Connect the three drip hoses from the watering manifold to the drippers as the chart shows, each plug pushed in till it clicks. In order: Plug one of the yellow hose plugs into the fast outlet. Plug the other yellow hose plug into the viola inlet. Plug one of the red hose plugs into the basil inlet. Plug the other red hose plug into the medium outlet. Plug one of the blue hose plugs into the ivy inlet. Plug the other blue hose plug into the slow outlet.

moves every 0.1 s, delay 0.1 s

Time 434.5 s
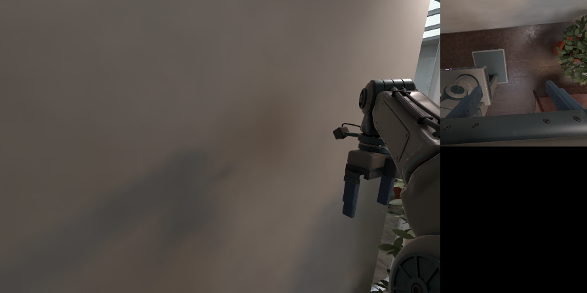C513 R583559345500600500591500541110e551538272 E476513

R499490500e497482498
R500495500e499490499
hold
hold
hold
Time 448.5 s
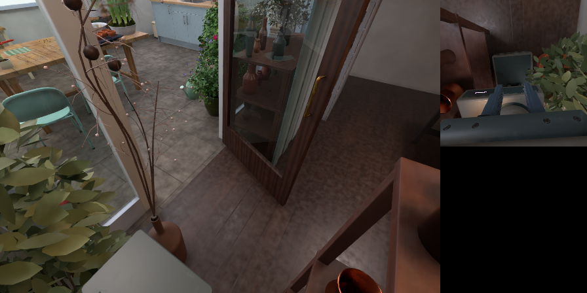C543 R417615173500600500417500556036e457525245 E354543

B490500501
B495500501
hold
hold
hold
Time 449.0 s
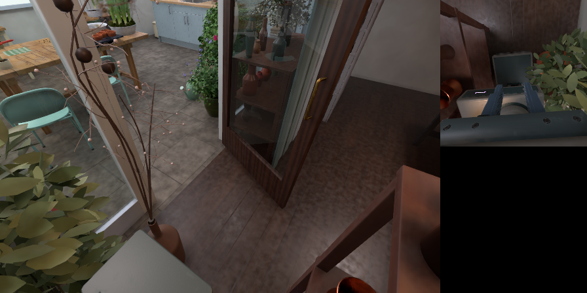C543 R417615173500600500417500556036e457525245 E354543

B497500500
B492500500
B486500501
B480500501
B475500501
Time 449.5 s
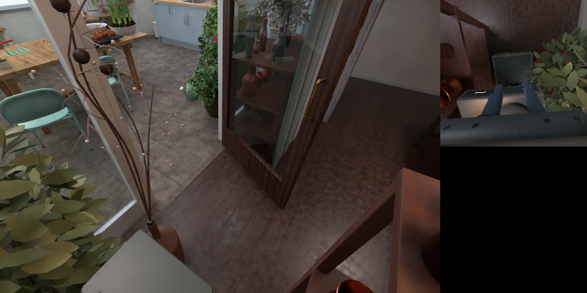C543 R417616173500600500417500556036e457525245 E354543

B470500501
B465500502
B459500503
B455500503
B450500503
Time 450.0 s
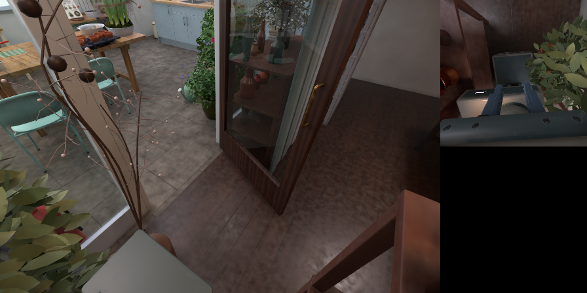C543 R417616173500600500417500556036e458525247 E354543

B446500503
B442500503
B439500504
B436500504
B433500504
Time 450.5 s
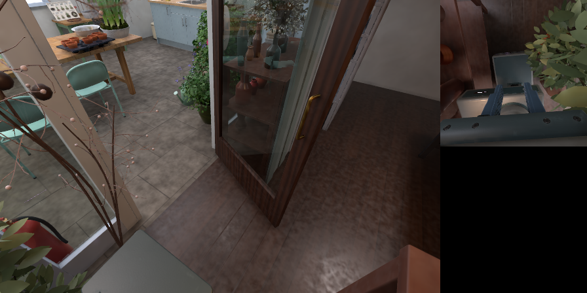C543 R417615173500600500417500556036e457525245 E354543

B431500504
B429499505
B427499505
B425500503
B425500502
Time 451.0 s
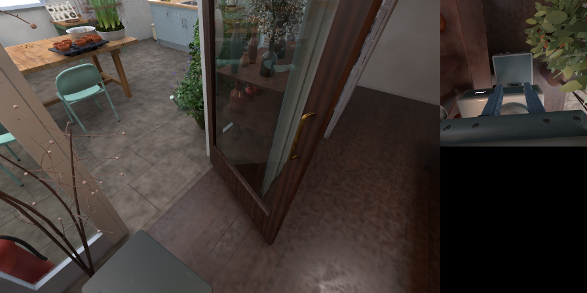C543 R417616173500600500417500556036e457525245 E354543

B425500503
B425500505
B426500504
B427499505
B428499504
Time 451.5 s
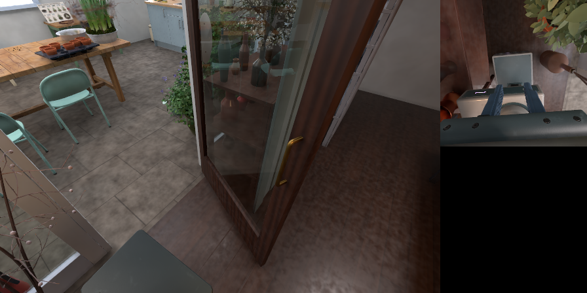C543 R417615173500600500417500556036e459525248 E354543

B430500503
B433500502
B436500503
B439500504
B442500503
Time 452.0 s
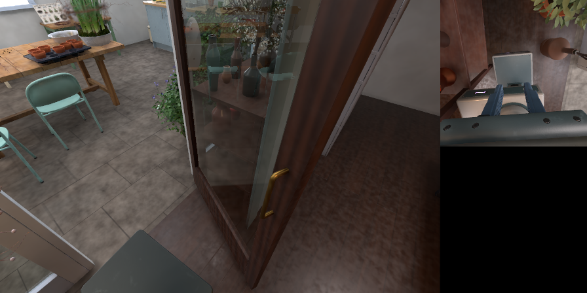C543 R417615173500600500417500556036e458525247 E354543

B445500504
B450500504
B454500503
B459500502
B464500502
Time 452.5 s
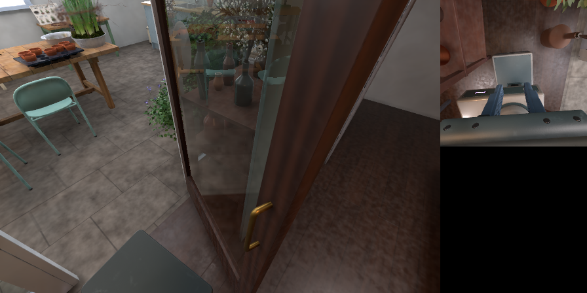C543 R417615173500600500417500556036e457525245 E354543

B470500502
B475500502
B480500501
B485500500
B491500500
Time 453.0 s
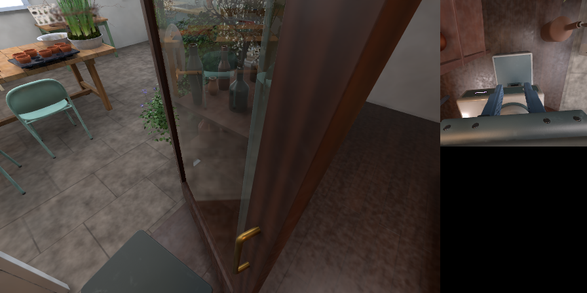C543 R417615173500600500417500556036e457525245 E354543

hold
hold
hold
hold
hold
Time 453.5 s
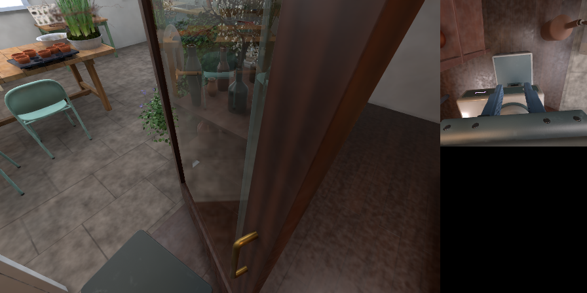C543 R417615173500600500417500556036e457525245 E354543

B500500499
B500500495
B501500490
B501500484
B501500479
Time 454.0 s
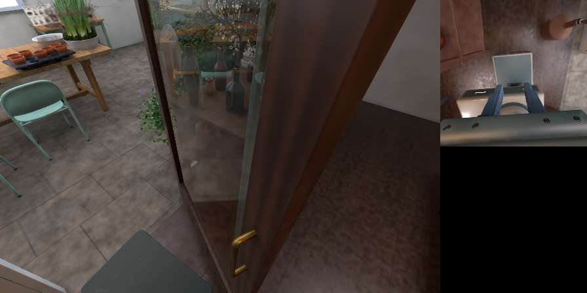C543 R417615173500600500417500556036e457525245 E354543

B501500475
B502500471
B502500466
B502500461
B502500457
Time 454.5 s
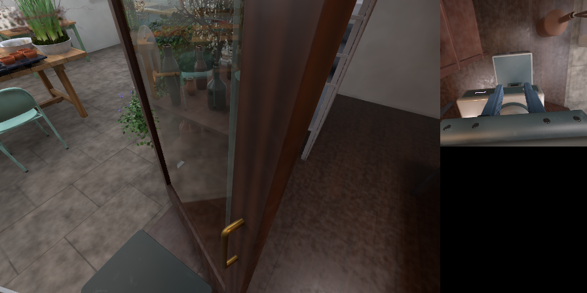C543 R417615173500600500417500556036e457525245 E354543

B503500453
R499501500 B503500449
B503500445
B503500441
B504500437
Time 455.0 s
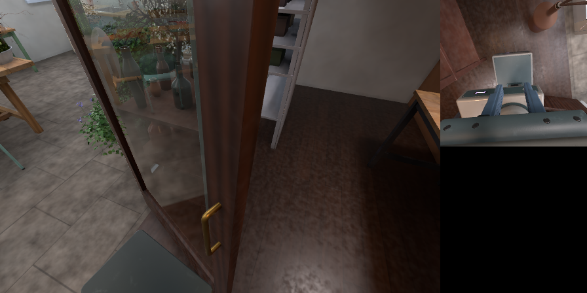C543 R417615173500600500417500556036e456525245 E354543

B504500434
B504500431
B504500427
B504500424
B504500422
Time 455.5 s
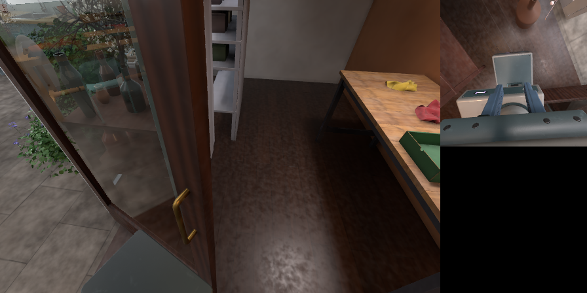C543 R417615173500600500417500556036e456525245 E354543

B505500420
B505500417
B505500415
R500501501 B505500414
B505500413
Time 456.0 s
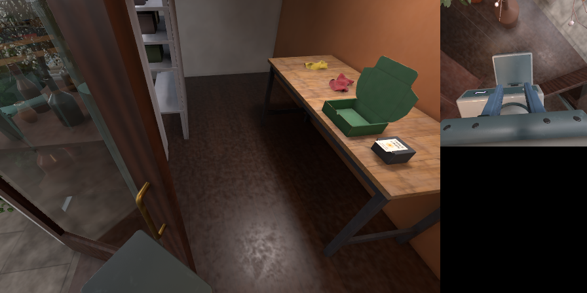C543 R417615173500600500417500556036e457525245 E354543

B505500412
B505500411
B505500410
B505499410
B506500410
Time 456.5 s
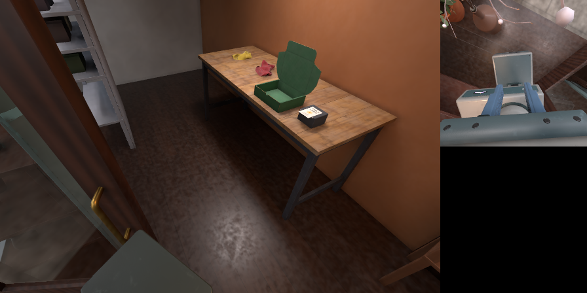C543 R417615173500600500417500556036e457525245 E354543

B506500411
B505500411
B505500412
B505500414
B505500416
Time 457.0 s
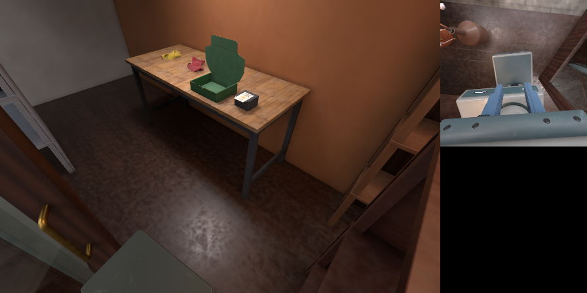C543 R417615173500600500417500556036e456525245 E354543

B505500417
B505500419
B505500421
B504500424
B504500427
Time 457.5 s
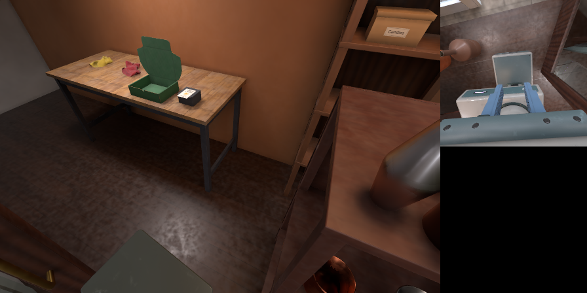C543 R417615173500600500417500556036e457525245 E354543

R500501500 B504500431
B504500434
B504500437
B504500441
B504500445
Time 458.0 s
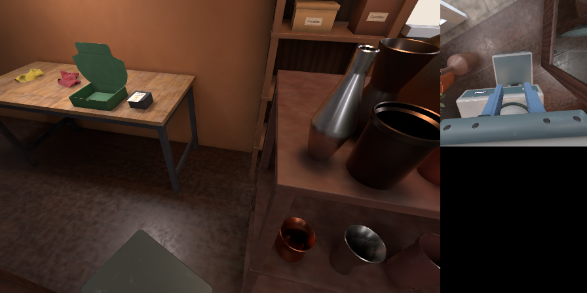C543 R417615173500600500417500556036e456525245 E354543

B503500449
B503500454
B502500458
B502500463
B502500467
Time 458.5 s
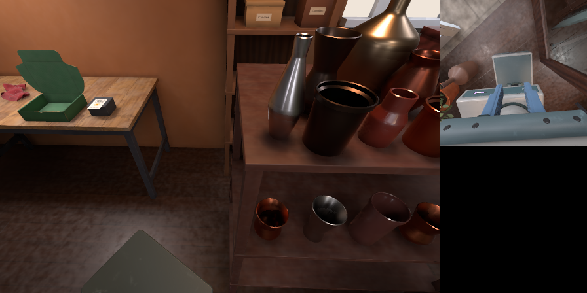C543 R417615173500600500417500556036e457525245 E354543

B502500472
B502500477
R501501500 B502500482
B501500486
B500500491
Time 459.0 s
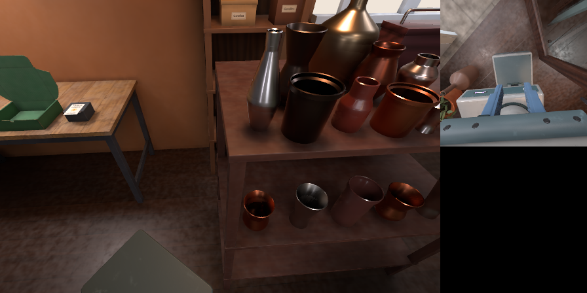C543 R417615173500600500417500556036e457525245 E354543

R500501500 B500500496
hold
hold
hold
B500500500
E506500
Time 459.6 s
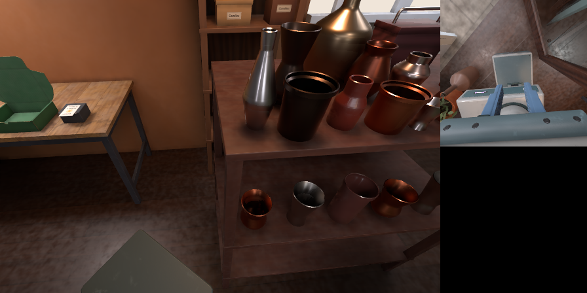C543 R417615173500600500417500556036e457525245 E354543

E519500
E538500
E560500
E581500
E602500
